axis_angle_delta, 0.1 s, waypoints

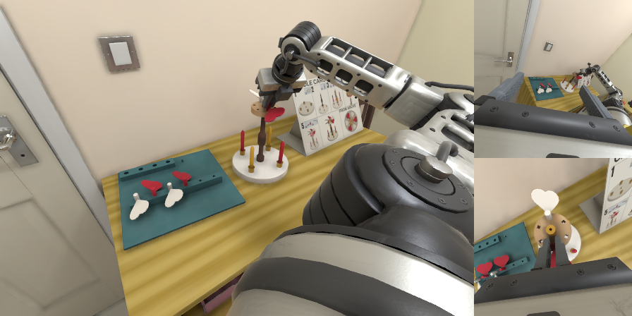R 319 -613 254, 44 -40 -81, -67 -74 0, 10. L 344 167 499, 45 -88 -17, -86 -48 20, 110. Base. Head -58 37. Camera 86 -72 486, 43 -68 -59, -84 -54 0

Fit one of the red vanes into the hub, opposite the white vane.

right position: 0.0 0.0 -0.4; rotation: 0.45 0.52 -0.73 0.8; gripper: 0.0
left position: 0.1 -0.2 0.0; rotation: 0.84 0.53 -0.06 0.1
base: 0.0 0.0 0.0
head: 1.0 -0.2
